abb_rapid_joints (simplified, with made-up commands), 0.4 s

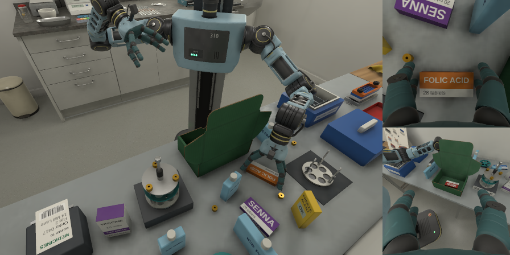R joints 41 74 -3 131 -58 74 -99, 371 -157 1140, 28 77 -58, 92 -39 -7, 112, tips 19 -66 131, 19 66 131, -19 66 131, -19 -66 131. L joints 42 47 -35 92 58 -83 92, 577 284 843, 34 -15 -93, -40 -92 0, 112, tips 19 66 131, 19 -66 131, -19 -66 131, -19 65 131. Torso joints 629. Base. Camera 1023 105 1430, -72 -12 -68, -19 98 3
T_ROB_R: MoveAbsJ [41.0,73.7,-3.0,130.6,-58.1,74.1,-99.1], v10, fine, tool0;
T_ROB_R: g_MoveTo 111.7;
T_ROB_R: Set_thumb [18.6,-65.9,131.1];
T_ROB_R: Set_index [18.6,65.7,131.2];
T_ROB_R: Set_middle [-18.6,65.7,131.2];
T_ROB_R: Set_ring [-18.6,-65.7,131.2];
T_ROB_L: MoveAbsJ [42.1,46.8,-35.2,92.2,57.9,-82.7,92.4], v10, fine, tool0;
T_ROB_L: g_MoveTo 111.7;
T_ROB_L: Set_thumb [18.6,66.2,131.4];
T_ROB_L: Set_index [18.6,-65.8,131.3];
T_ROB_L: Set_middle [-18.6,-65.8,131.2];
T_ROB_L: Set_ring [-18.6,65.5,130.7];
Set_torso [628.7];
Set_base [0.0,0.0,0.0];

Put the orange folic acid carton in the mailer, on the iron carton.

T_ROB_R: Set_thumb [18.6,-65.8,131.2];
T_ROB_L: MoveAbsJ [42.1,46.9,-35.2,92.2,58.0,-82.7,92.4], v10, fine, tool0;
T_ROB_L: g_MoveTo 101.0;
T_ROB_L: Set_thumb [18.6,58.0,131.6];
T_ROB_L: Set_index [18.6,-57.9,131.5];
T_ROB_L: Set_middle [-18.6,-60.9,131.3];
T_ROB_L: Set_ring [-18.6,59.6,131.7];
Set_base [0.1,0.1,0.0];
